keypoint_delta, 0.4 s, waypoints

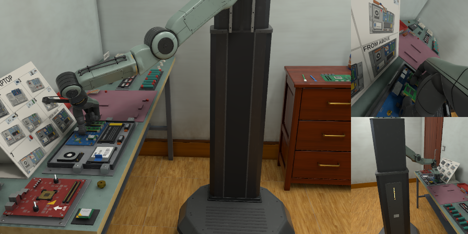R -363 598 1224, 4 100 2, 9 -3 100, 20, tips 22 28 129, 23 82 131, 8 52 82, -13 49 73. Base. Camera 618, -1 41 91, 100 4 0

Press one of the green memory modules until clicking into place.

R502463501496500502495501493t500502500i500500499m500500507r500499506 B500500500
